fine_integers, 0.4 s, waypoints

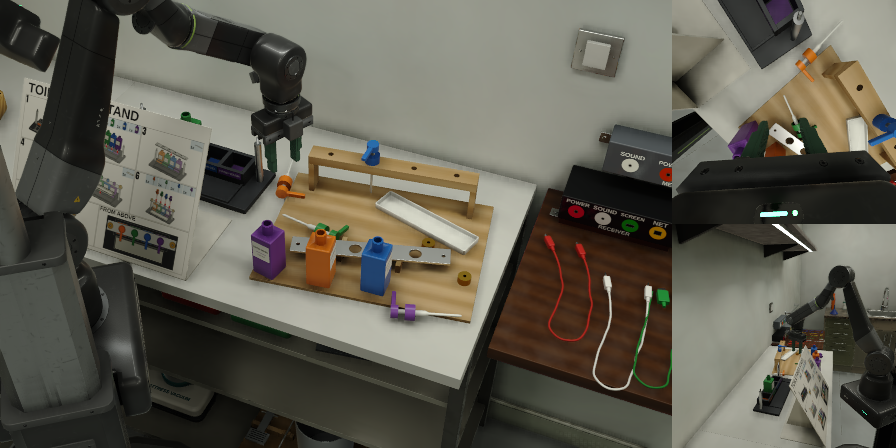R 273 -446 1020, 1 0 -100, 41 -91 0, 44. Base. Camera -1065 -189 2095, 71 -19 -67, -25 -97 1
27300,-44634,102036,30702,6555,88,4404,0,0,0

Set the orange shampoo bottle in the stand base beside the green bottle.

13772,-47346,101327,28086,14056,49,4404,-3,-13,1
